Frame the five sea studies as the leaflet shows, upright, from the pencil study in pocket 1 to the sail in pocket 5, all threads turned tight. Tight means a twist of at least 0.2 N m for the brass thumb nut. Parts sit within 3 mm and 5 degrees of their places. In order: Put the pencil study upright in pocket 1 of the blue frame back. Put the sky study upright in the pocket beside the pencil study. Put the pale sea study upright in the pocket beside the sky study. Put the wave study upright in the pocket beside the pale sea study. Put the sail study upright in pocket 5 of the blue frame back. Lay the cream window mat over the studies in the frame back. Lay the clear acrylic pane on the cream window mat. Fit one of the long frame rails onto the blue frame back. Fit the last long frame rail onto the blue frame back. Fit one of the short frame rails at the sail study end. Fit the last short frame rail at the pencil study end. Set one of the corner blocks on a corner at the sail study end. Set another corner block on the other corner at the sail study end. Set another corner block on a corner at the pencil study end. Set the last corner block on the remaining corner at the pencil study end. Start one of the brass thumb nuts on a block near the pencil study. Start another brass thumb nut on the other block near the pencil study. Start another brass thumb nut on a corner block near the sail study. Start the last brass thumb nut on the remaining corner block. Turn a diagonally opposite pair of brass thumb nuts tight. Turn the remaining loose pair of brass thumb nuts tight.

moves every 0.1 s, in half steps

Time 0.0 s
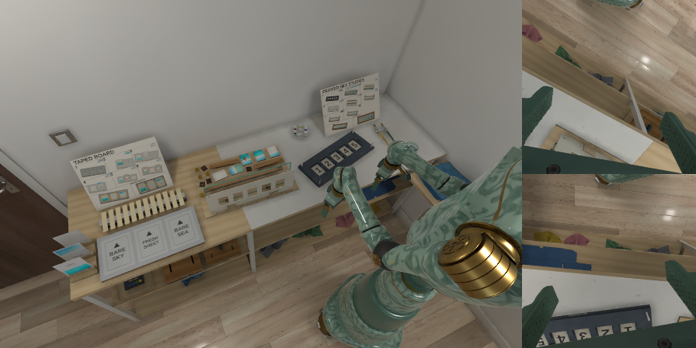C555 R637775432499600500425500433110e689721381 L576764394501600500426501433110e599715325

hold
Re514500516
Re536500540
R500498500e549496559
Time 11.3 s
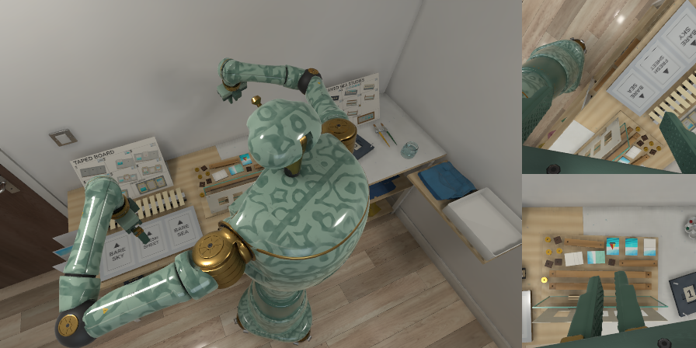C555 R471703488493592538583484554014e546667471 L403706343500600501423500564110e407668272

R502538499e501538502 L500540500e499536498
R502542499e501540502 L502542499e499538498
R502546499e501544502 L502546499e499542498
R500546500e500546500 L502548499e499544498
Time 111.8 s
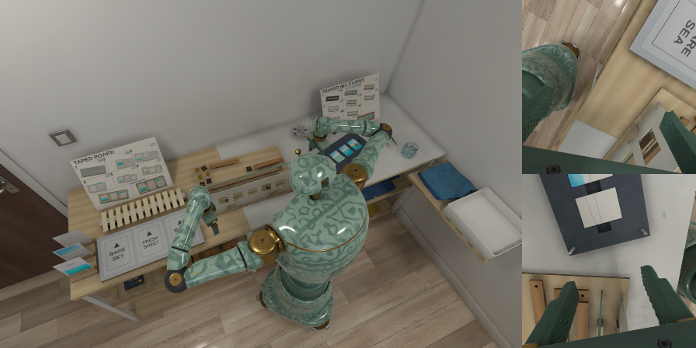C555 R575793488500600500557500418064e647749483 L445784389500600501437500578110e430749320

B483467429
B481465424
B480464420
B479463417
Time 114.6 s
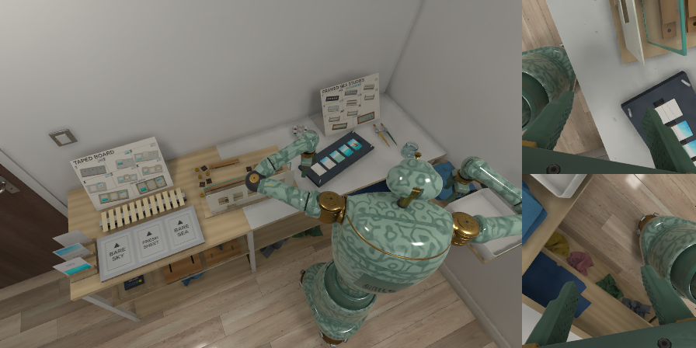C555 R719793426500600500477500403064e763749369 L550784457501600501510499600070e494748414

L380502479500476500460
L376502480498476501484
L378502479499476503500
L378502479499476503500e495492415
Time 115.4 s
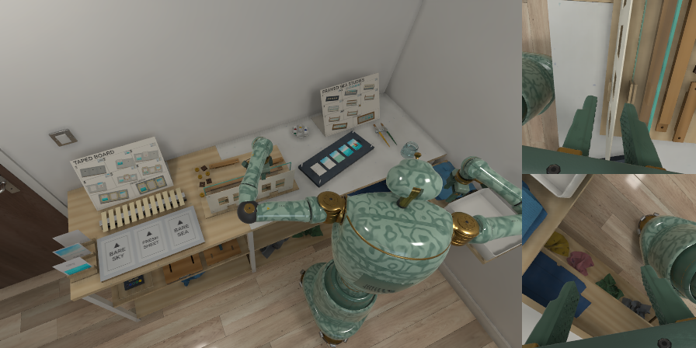C555 R719793426500600500477500403064e763749369 L502786449501600500477500597026e489744378

L417510487501482502500
L446514491501488502500
L475510496
hold
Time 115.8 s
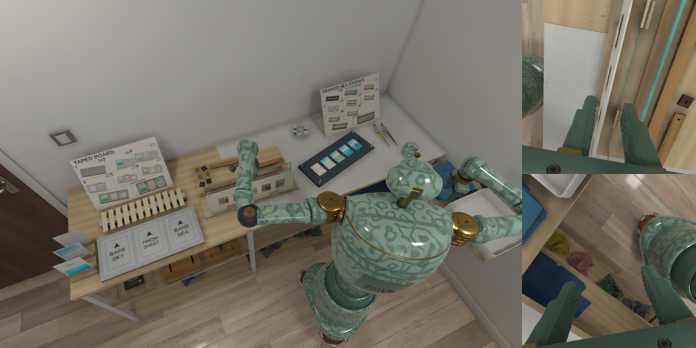C555 R719793426500600500477500403064e763749369 L486788447500600500466500594026e489745375

hold
hold
hold
hold
L503518503
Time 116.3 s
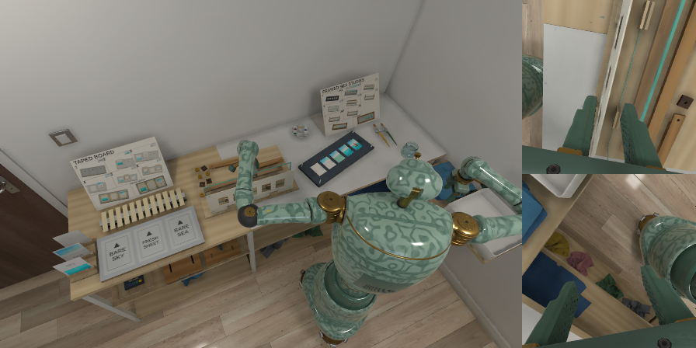C555 R719793426500600500477500403064e763749369 L486788447500600500466500594026e489745375

L508534506500498500500
L510540503
L507534502
L503530501
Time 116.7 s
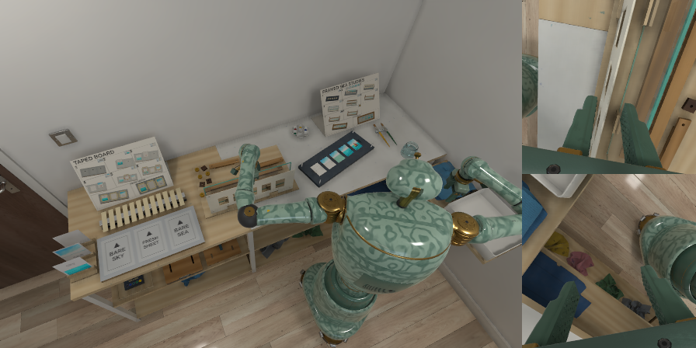C555 R719793426500600500477500403064e763749369 L488795448500600500465500594026e489746375

L503528501
L502526499
L499522498e500512500
L499512498
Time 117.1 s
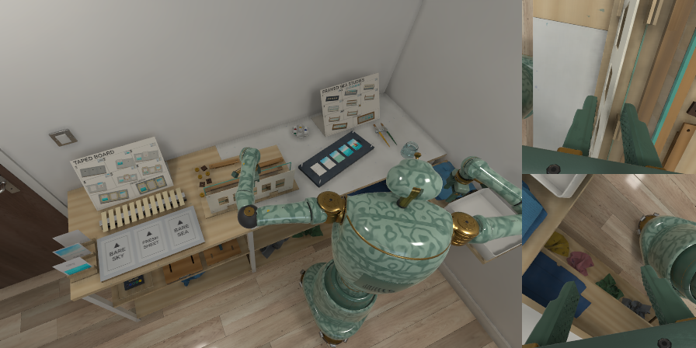C555 R719793426500600500477500403064e763749369 L488801448500600500465500594026e489748375

hold
L500500500500498500500
L500500500500498500474
hold
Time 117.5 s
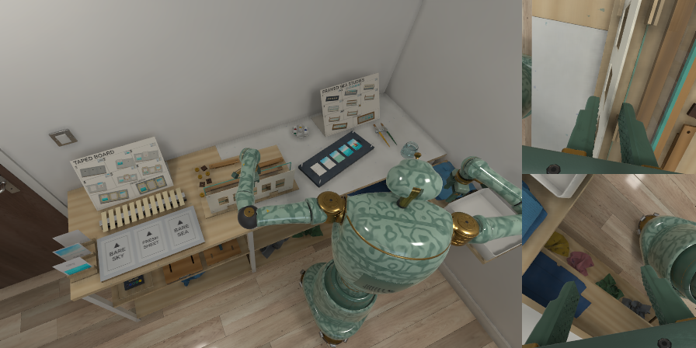C555 R719793426500600500477500403064e763749369 L488802448500600500464500593006e489749375

hold
hold
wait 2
L500478500
L500454500
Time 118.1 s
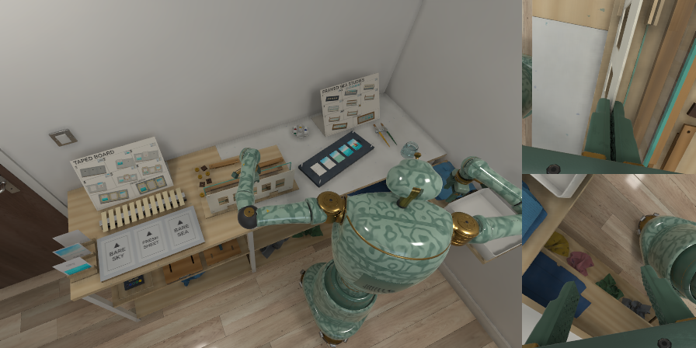C555 R719793426500600500477500403064e763749369 L488800448500600500465500594002e489748375

L504442501
L517442505
L545448514e498488518
L574456523e497490533
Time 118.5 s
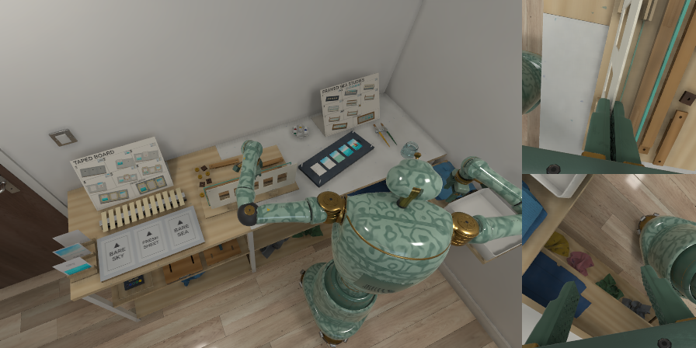C555 R719793426500600500477500403064e763749369 L492789449500600500464500593002e489745377

L590460527e497490546
L598460531e498492560
L601460532
L602460532
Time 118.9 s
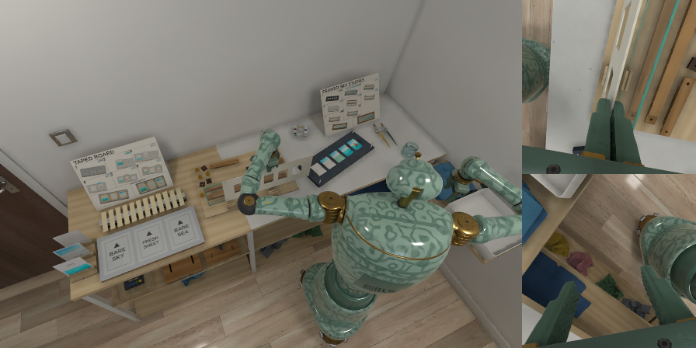C555 R719793426500600500477500403064e763749369 L510781454500600500464500593002e489743389

L602460530502502499500
L597462529
L570472524
L541486515500498500500
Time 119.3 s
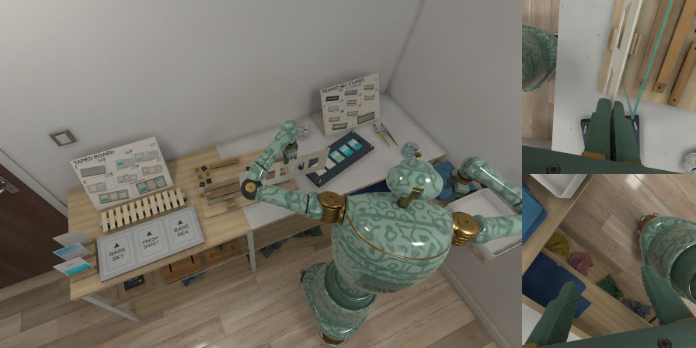C555 R719793426500600500477500403064e763749369 L530773460500600500465500594002e491746407

L526492508502498499500
L523492505e506502523
L524492507
L522492507500498500500
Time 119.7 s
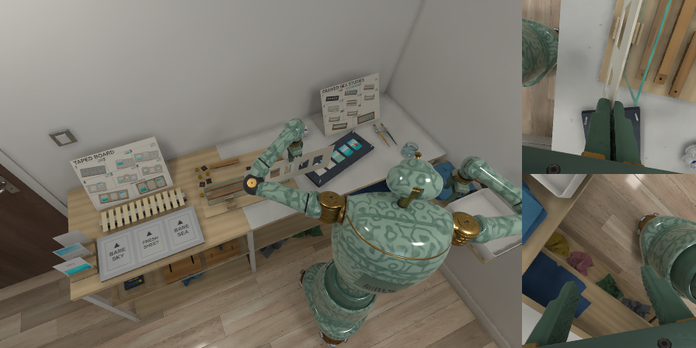C555 R719793426500600500477500403064e763748369 L537771462500600501464499593002e493747412

L522492507
L522492507501498502500
Re501500502 L531494508503498503500e510480522
Re501500502 L560504519507490508500e522474545
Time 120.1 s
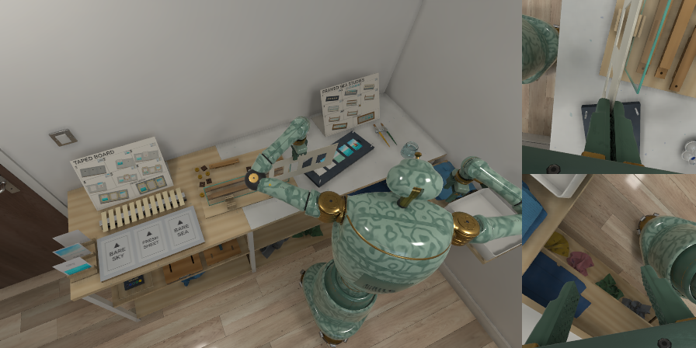C555 R719793426500600500477500403064e763748369 L542770464498600501463498593002e495744417

L587512531514482514500
L601520534519480517500
L604522531522482514500
L606526528523484511500
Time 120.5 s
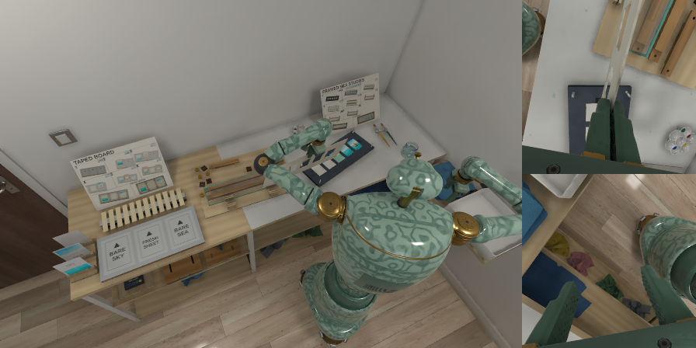C555 R719793426500600500477500403064e763748369 L561774471485598512451482586002e506739434

L605526527524488508500
L607528526526490508500
L607530528526492508500
L604530529527494510500
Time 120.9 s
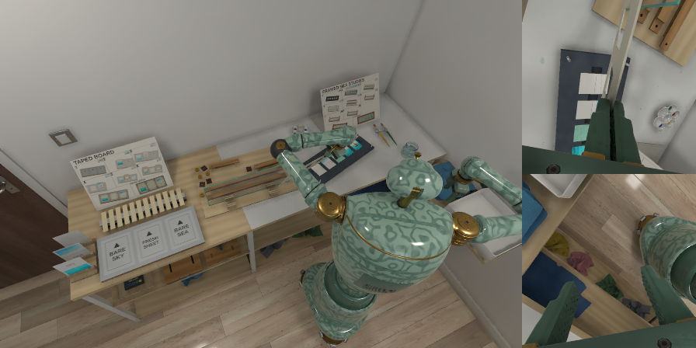C555 R719793426500600500477500403064e763748369 L583780477476593528446463576002e524735450

L603534534527496512500e615500561
L599536541528496513500e625510553
L592542550529496517500e625516543
L581544561534496524500e628522531
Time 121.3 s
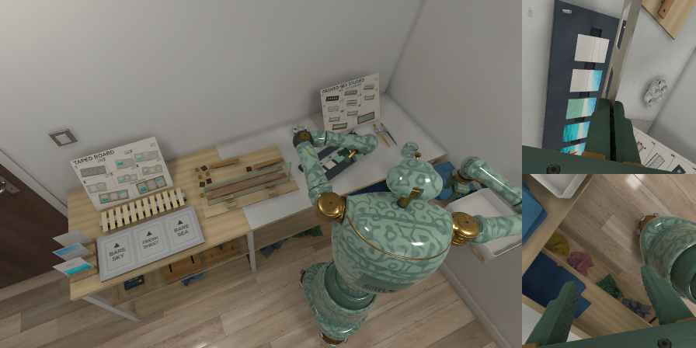C555 R719793426500600500477500403064e763749369 L601787484467584542448446566002e550735461

L573550568536496530500e634528520
L561552572537498533500e630528507
L550560576541498537500
L540568571543500538500
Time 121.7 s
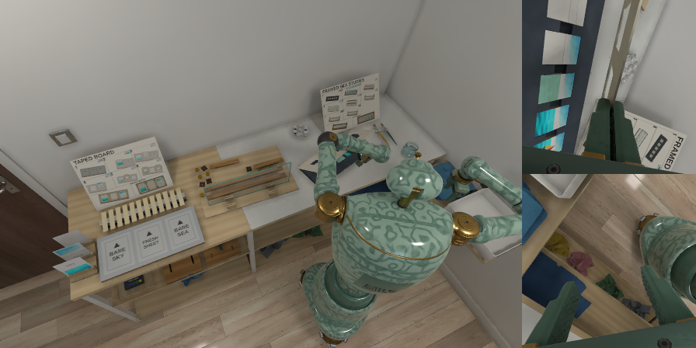C555 R719793426500600500477500403064e763748369 L616799501445556562464417543002e578742463

L534576560543502538500
L531578540544506533500
L529574522537508527500e570614463
L521562505523508517500e539590467
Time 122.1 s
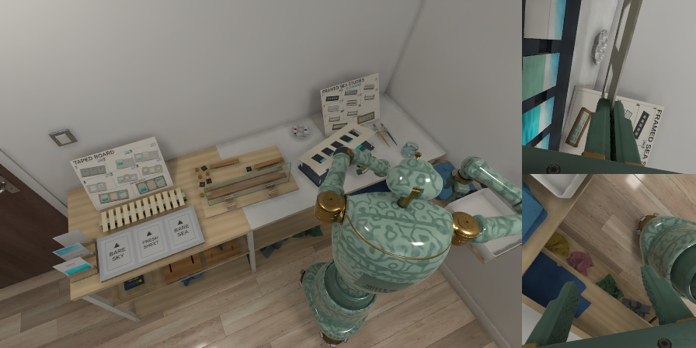C555 R719793426500600500477500403064e763748369 L622812510438524574485403518002e597763457

L508548497510504509500
L501526497
hold
L499504496500500500500
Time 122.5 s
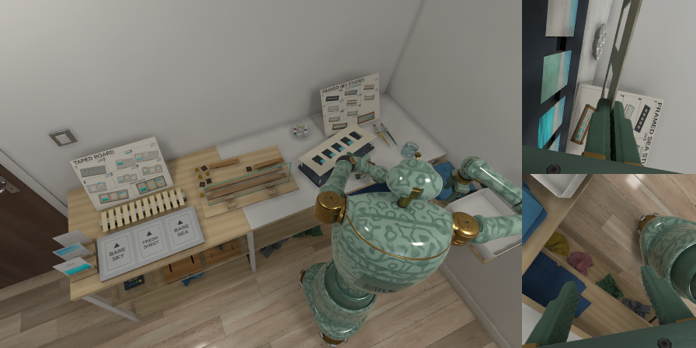C555 R719793426500600500477500403064e763748369 L624819511438514577491401511002e599770454

hold
L499500498
L501502497
L504510488502502499500
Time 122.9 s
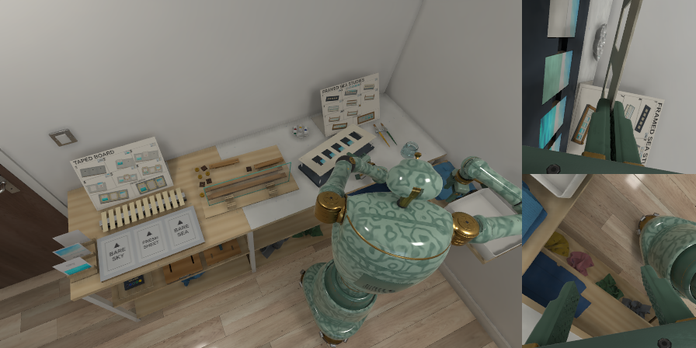C555 R719793426500600500477500403064e763748369 L624820511438514577491401511002e600771454

L506518481504502501500
L505520485504502501500
L504516492
L501508496
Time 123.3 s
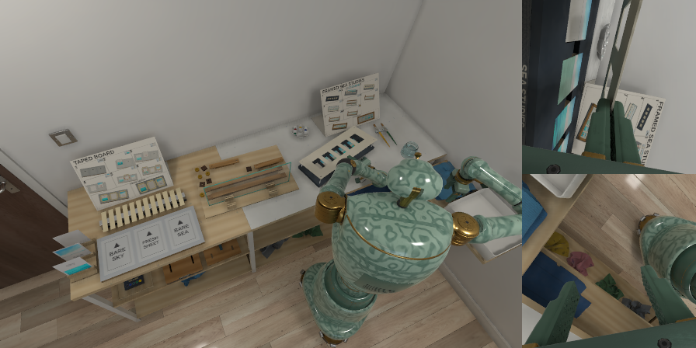C555 R719793426500600500477500403064e763748369 L625824508439513579491401509002e601774452

hold
hold
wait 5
L502500499
L504502499
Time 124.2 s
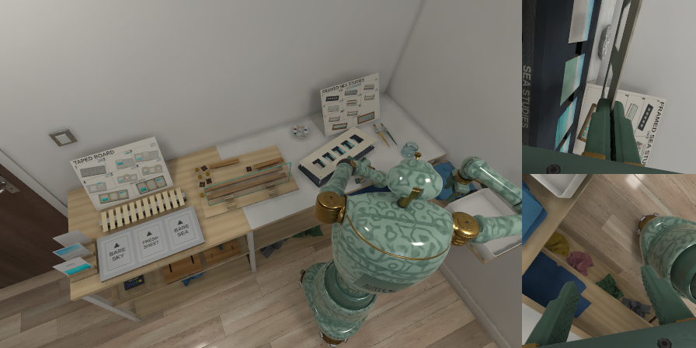C555 R719793426500600500477500403064e763748369 L625824508439513579491401509002e601774452

L504504499
L499508498e499514496
L499510498e496518495
L497512499e496518495
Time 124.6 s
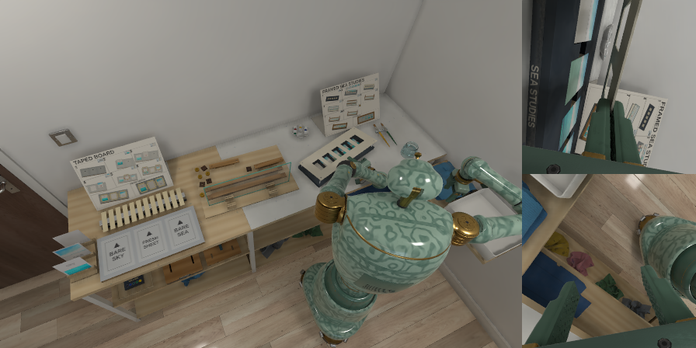C555 R719793426500600500477500403064e763748369 L625826508439513579491401509002e601777451

L500506500e499510496
hold
hold
hold
L499506498
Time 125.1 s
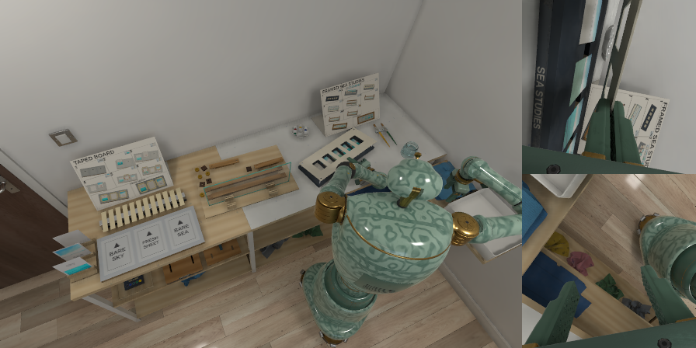C555 R719793426500600500477500403064e763748369 L625827508439513578491401509002e601778450

L501514497499500498500e501516491
L501516497e501520491
L499514498e499518492
L501512497e502514493
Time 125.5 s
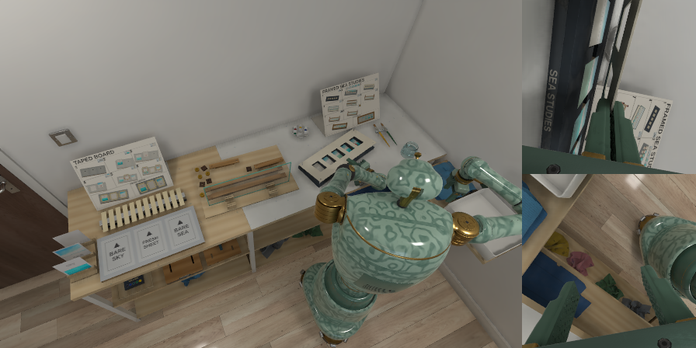C555 R719793426500600500477500403064e763748369 L625830508440514578490401510002e601781449

L501510497
hold
hold
hold
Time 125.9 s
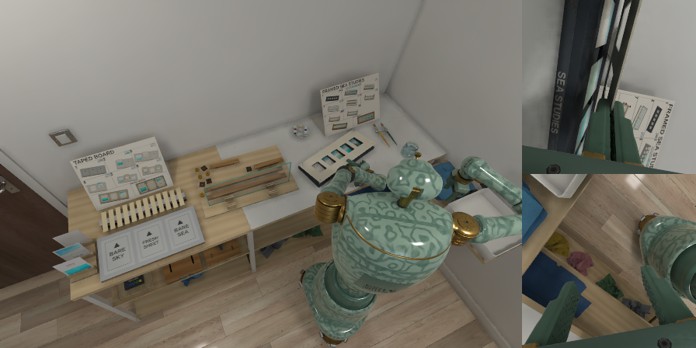C555 R719793426500600500477500403064e763748369 L625831508440514579490401510002e601782448

L499500498500500500511
hold
hold
L500498500
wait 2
L501498497497500497500
